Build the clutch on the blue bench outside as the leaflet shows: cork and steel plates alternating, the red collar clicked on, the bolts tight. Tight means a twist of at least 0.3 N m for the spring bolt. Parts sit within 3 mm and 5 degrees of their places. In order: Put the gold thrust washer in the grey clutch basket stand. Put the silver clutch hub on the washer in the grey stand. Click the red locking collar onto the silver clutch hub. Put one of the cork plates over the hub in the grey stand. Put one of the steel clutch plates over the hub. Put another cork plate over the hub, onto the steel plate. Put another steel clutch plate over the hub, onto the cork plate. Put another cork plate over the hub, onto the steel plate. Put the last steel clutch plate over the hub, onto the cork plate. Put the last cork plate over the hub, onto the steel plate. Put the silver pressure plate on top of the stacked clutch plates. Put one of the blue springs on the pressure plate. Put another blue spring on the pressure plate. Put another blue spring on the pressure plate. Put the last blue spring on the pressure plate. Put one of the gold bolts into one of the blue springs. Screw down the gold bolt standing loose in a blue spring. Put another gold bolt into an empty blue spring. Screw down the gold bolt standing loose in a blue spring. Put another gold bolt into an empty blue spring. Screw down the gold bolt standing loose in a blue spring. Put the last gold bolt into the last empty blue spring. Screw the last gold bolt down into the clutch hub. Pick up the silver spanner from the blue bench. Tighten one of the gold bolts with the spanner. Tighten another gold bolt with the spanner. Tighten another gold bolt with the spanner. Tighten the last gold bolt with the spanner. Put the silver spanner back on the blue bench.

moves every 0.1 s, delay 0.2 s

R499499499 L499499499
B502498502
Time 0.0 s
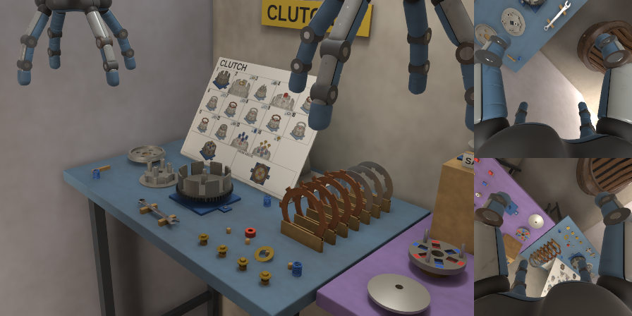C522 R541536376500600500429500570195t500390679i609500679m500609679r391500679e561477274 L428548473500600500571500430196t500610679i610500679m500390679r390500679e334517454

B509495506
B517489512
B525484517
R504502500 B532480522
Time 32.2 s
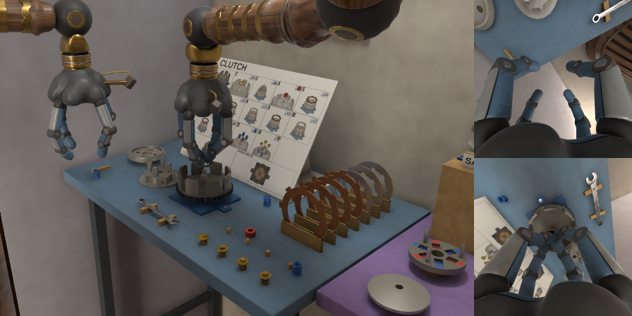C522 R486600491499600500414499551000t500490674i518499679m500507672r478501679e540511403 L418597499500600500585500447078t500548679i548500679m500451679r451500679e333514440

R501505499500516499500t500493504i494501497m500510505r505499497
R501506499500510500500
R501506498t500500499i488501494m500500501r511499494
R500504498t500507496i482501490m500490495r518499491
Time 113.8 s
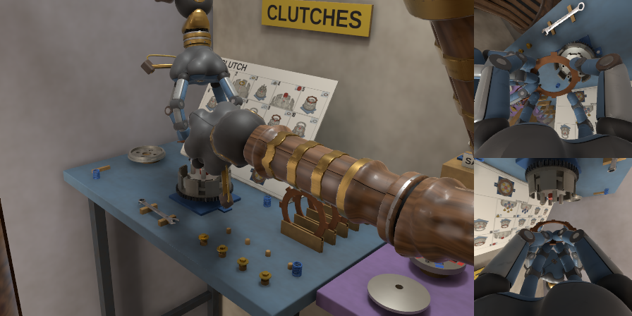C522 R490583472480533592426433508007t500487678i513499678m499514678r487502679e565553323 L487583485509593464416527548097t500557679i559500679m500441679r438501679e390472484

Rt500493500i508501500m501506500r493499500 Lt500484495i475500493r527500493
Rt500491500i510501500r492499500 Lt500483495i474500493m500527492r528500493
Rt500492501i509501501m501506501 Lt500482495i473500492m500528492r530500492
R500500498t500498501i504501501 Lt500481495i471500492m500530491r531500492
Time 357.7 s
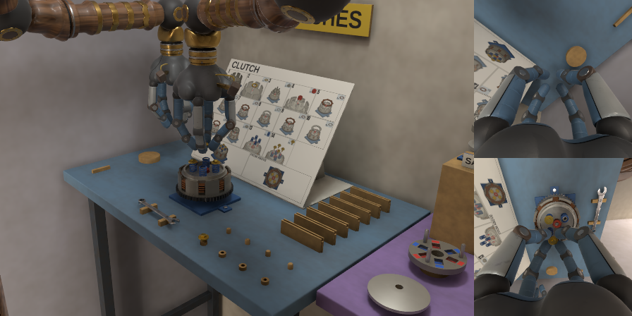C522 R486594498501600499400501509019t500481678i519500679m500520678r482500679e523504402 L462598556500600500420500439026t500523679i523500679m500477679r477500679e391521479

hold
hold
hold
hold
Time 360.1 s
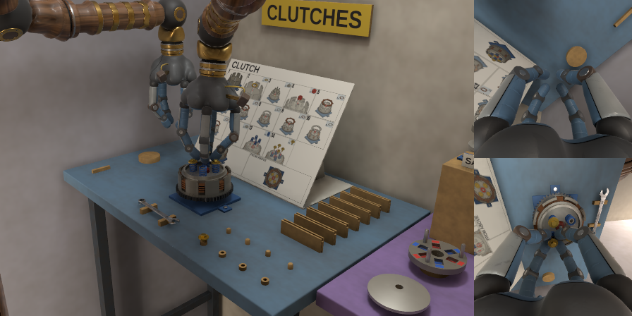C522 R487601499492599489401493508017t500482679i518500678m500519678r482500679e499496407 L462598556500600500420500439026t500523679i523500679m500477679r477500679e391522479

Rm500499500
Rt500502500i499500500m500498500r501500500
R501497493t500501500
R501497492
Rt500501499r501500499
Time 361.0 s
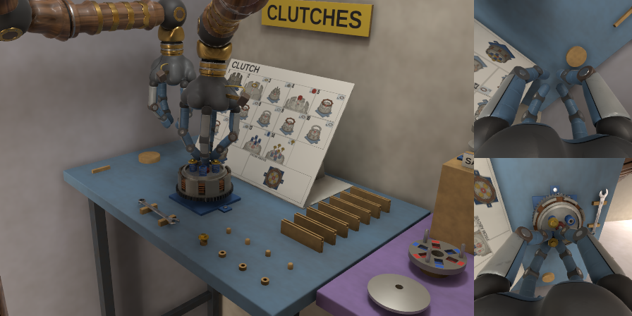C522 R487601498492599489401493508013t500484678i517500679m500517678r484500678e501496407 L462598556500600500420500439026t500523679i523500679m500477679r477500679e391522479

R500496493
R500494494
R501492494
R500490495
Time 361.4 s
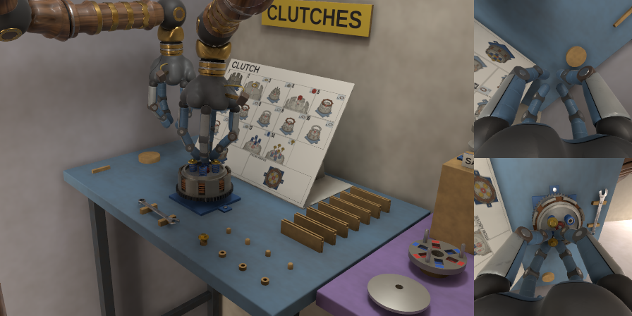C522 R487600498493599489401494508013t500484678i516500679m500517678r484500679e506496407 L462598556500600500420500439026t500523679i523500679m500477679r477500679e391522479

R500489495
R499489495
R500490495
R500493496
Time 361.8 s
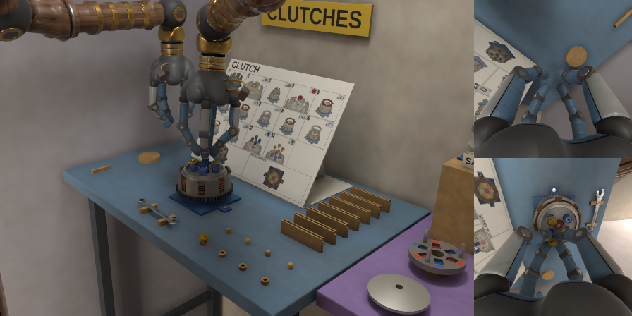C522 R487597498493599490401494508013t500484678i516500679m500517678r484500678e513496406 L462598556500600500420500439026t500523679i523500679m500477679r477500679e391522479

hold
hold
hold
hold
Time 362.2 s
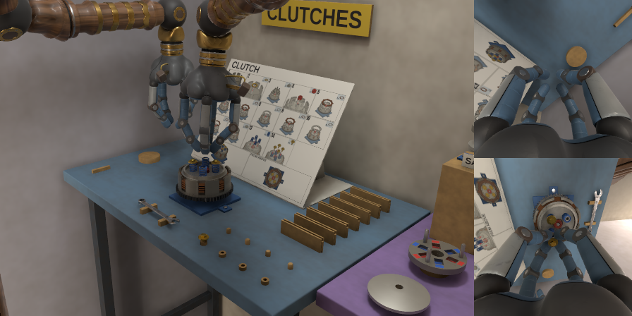C522 R487595498492599489401493508013t500484678i516500679m500517678r484500678e514495406 L462598556500600500420500439026t500523679i523500679m500477679r477500679e391522479

R500507496502499499500
R499514495504499498500
R499514495504500498500
R500508497502500499500
R500506497
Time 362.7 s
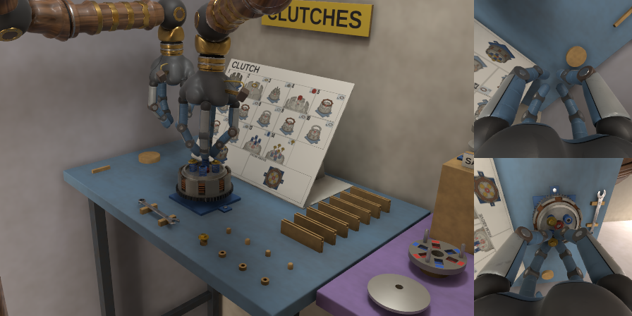C522 R487600497494600493400495507013t500484678i516500679m500517678r484500678e517498405 L462598556500600500420500439026t500523679i523500679m500477679r477500679e391522479

R500506496
R500505495
Ri499500499
Rm499499500
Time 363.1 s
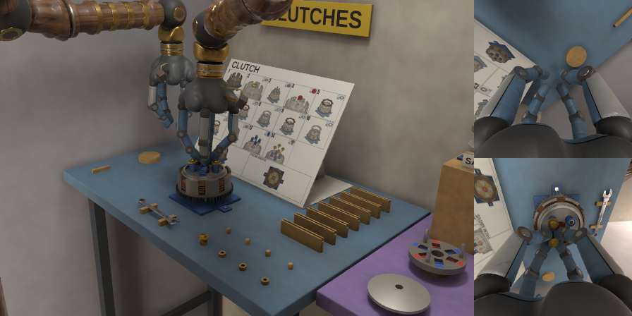C522 R487602498495600493400495507014t500484678i517500679m500518679r483501679e514499405 L462598556500600500420500439026t500523679i523500679m500477679r477500679e391522479

Rr503500499
Rr502500499
Ri499500500m500499500r501500500
Rt500499500i501500500m501500500r499500500
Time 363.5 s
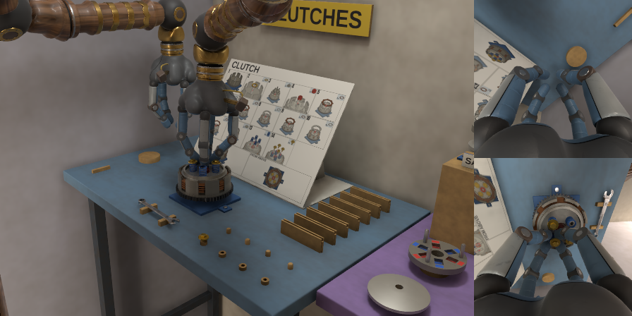C522 R487603498495600493400495507015t500484678i517500679m500518679r483501679e514499405 L462598556500600500420500439026t500523679i523500679m500477679r477500679e391522479

Rt500498500i502500500m500501499r498500500
Rt500497500i502500500m500502499r497500500
Rt500497500i503500500m500503500r497500500
Rt500496500i504500500m500504500r495500500
Rr494500501
hold
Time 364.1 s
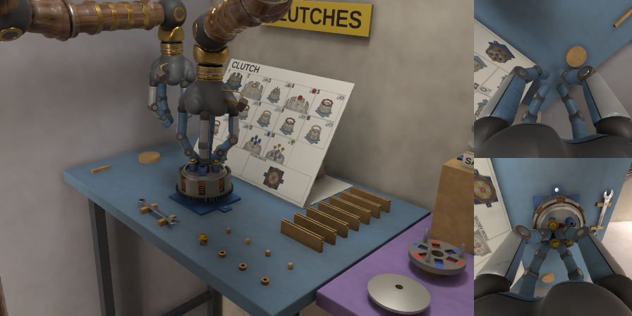C522 R487603498495600493400495507020t500480678i520500679m500520679r481501678e514499405 L462598556500600500420500439026t500523679i523500679m500477679r477500679e391522479

Rr495500502
Rr495499502
Rr495499502
Rr494499502
Rr494500503
hold
R500497497501500500500
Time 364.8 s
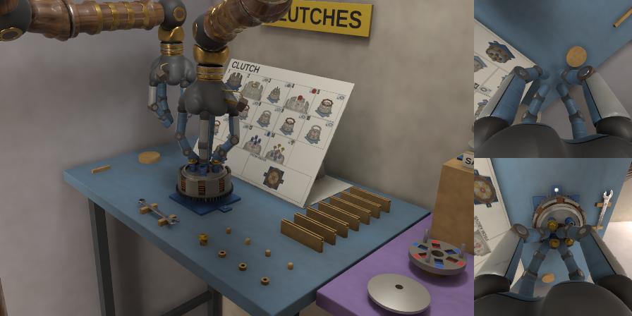C522 R487603498495600493400495507025t500478678i522500679m500523679r478500678e514499405 L462598556500600500420500439026t500523679i523500679m500477679r477500679e391522479

R499490497503500498500
R499483496505500496500r494499503
R499484496505500496500r500499500
R500491497r503500498
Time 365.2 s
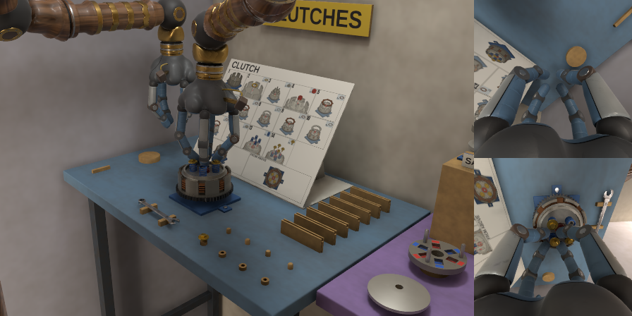C522 R486600498497600496400497507025t500478678i522500679m500523679r474501680e522498404 L462598556500600500420500439026t500523679i523500679m500477679r477500679e391522479

Rr504500498
hold
R499499498
hold
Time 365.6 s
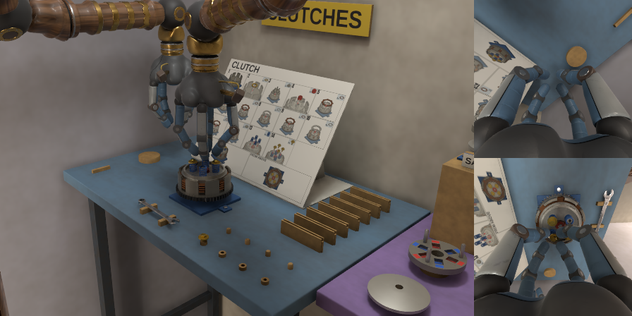C522 R487597497500600500400500507025t500478678i522500679m500523679r476500679e525498404 L462598555500600500420500439026t500523679i523500679m500477679r477500679e391522479

hold
R500499499
hold
hold
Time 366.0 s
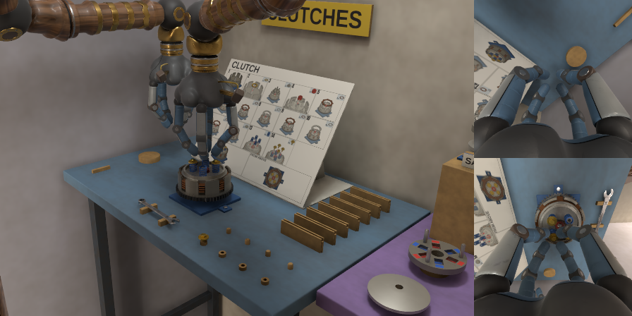C522 R487597497500600499400500507025t500478678i522500679m500523679r477500679e524498404 L462598556500600500420500439026t500523679i523500679m500477679r477500679e391522479

hold
hold
Rt500501500i498500500m500498500r502500500
Rt500504500i495500500m500496500r505500500
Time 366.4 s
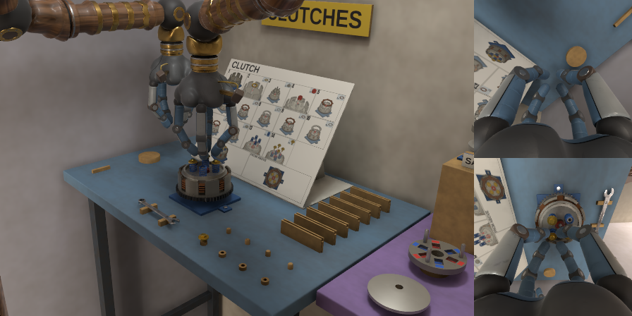C522 R486597498500600499400500507025t500478678i522500679m500523679r477500679e524498404 L462598556500600500420500439026t500523679i523500679m500477679r477500679e391522479

Rm500495500r505500500
Rt500504500i495500500m500495500r505500500
Rt500502499i495500498m500496498r505500498
Rt500509495i486500492m500486492r515500492
R500499498500498500500t500501500i498500499m500499499r502500499
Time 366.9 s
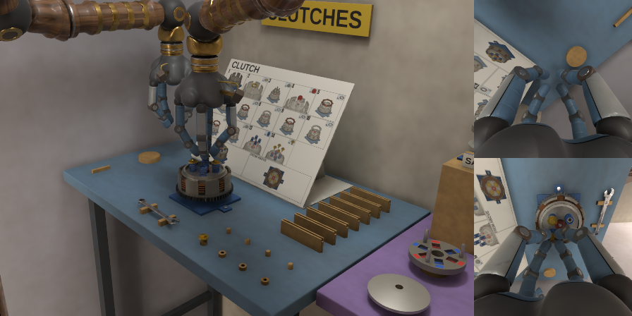C522 R486597498500600499400500507015t500483678i516500679m500517678r483500679e524498404 L462598556500600500420500439026t500523679i523500679m500477679r477500679e391522479

R500499498500482500500t500504498i493500496m500493497r508500496e491495503
R499498498501464500500t500499500i499500500m500499500r501500500
R500498498501455500500t500505497i492500495m500491495r508500495
R500499497500453500500t500500501i499500500m500499500r500501500
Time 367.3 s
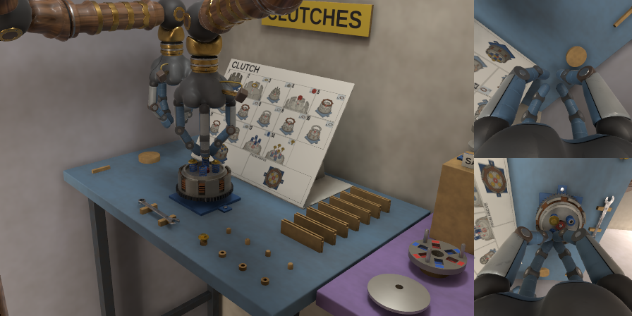C522 R486597498500600500402500480007t500486676i511500676m500512676r489500676e524496405 L462598556500600500420500439026t500523679i523500679m500477679r477500679e391522479

R500499497500453500500t500499501i501501501m500501501r499501501
R500499497500453500500e492497502
R500499498500453500500t500498502i505501503m500504503r495500503
R500498498500453500500i504500502m500503502r496500502
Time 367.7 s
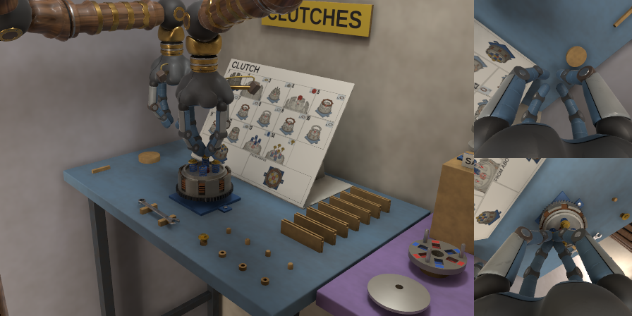C522 R486598498500600499439500421009t500485677i512500677m500513677r488500677e524496405 L462598556500600500420500439026t500523679i523500679m500477679r477500679e391522479

R500498498500454500500
R501500498501461500500e495498502
R500505497501479500500
R500507497500501500500
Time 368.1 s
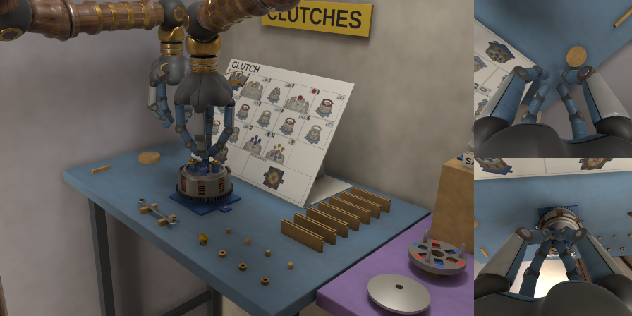C522 R486598498501600500501500400013t500483679i516500679m500516679r484500679e524495405 L462598556500600500420500439026t500523679i523500679m500477679r477500679e391522479

R500505497500526500500
R500504497500543500500
R500503497500548500500t500501499i501500501
R500503497500549500500e490503501
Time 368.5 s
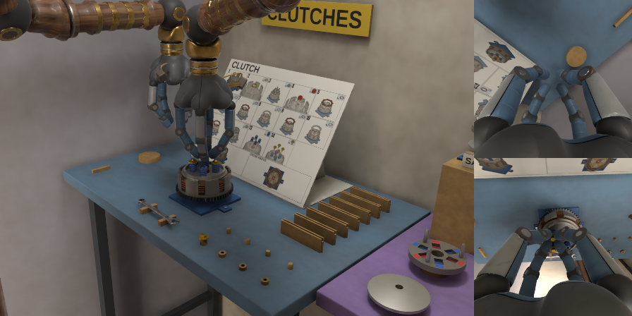C522 R486599498501600500473500404014t500483679i515500678m500517679r483500679e523496405 L462598555500600500420500439026t500523679i523500679m500477679r477500679e391522479

R500504496500550500500
R500503496500550500500
R499503496500549500500t500501500i501501501m500499500e491503500
R499503496500549500500r501499500e490502501
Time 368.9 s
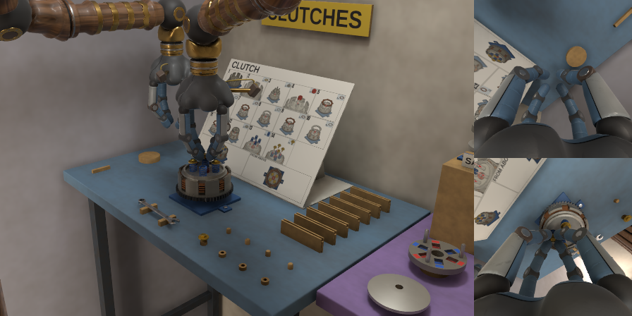C522 R486599498500600500415500447014t500483679i517500679m500517679r483500679e523497404 L462598556500600500420500439026t500523679i523500679m500477679r477500679e391522479

R499503497500549500500e490504500
R499503496500549500500e489512497
R499503496500549500500e488521493
R500503496500549500500t500502499r502499499e487519494
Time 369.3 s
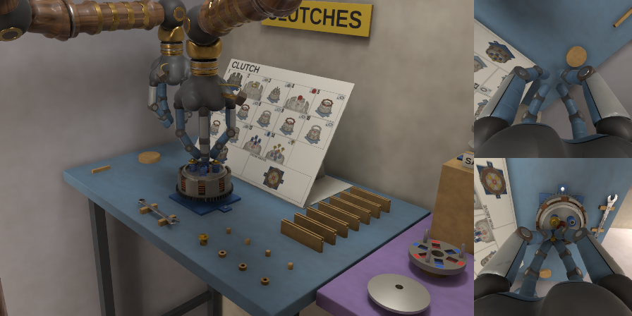C522 R486599498500600500401500516014t500483679i518500680m500517679r483500679e523499404 L462598555500600500420500439026t500523679i523500679m500477679r477500679e391522479

R500503496500549500500i499501499
R499503496500550500500m499498499
R499503496500550500500i498500499
R499503496500549500500
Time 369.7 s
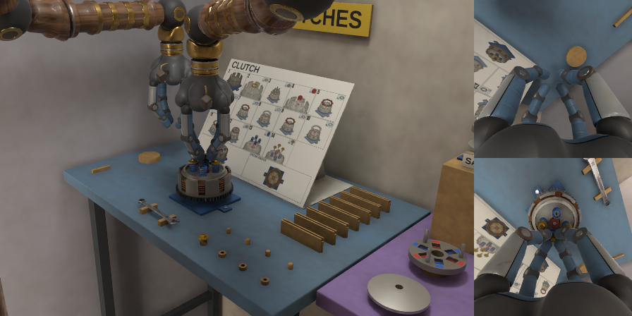C522 R486599498500600500438500578014t500483679i517500679m500517679r483500679e521505402 L462598556500600500420500439026t500523679i523500679m500477679r477500679e391522479

R499503496500549500500e492501501
R499503496500549500500i498500499
R499503496500549500500t500502500
R499503496499549500500i497500499m500497499r503499499
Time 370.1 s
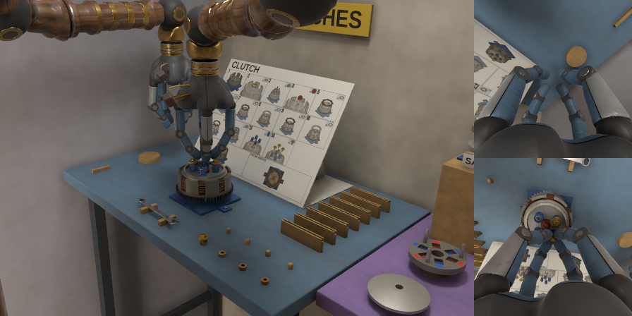C522 R486599498500600501506499600014t500484679i517500679m500517679r483500679e521506401 L462598555500600500420500439026t500523679i523500679m500477679r477500679e391522479

R499503496500549500500
R499503496500549500500t500502499m500497498
R500503496500549500500m500496498r503499498e493501501
R500504496500550500500e493500501
